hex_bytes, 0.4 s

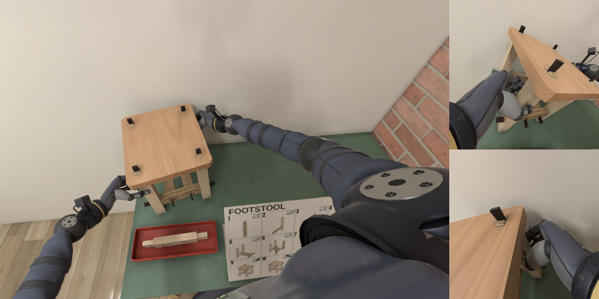R -146 627 601, -81 58 -11, -14 -1 99, 31, tips 15 24 124, 21 68 126, 4 71 125, -13 68 121, -28 67 109. L -265 629 337, 85 43 32, 35 1 -94, 30, tips 15 -23 124, 21 -68 126, 4 -68 126, -13 -68 122, -28 -64 109. Base. Head -32 52. Camera 834, 0 79 61, 100 0 0

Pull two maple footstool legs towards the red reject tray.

8008008008008008009847BE6C584E80D8E18357F287C8167FC8598067FF841800800800800800800800D71800800800800800800800800800800800800800800800800800800800800
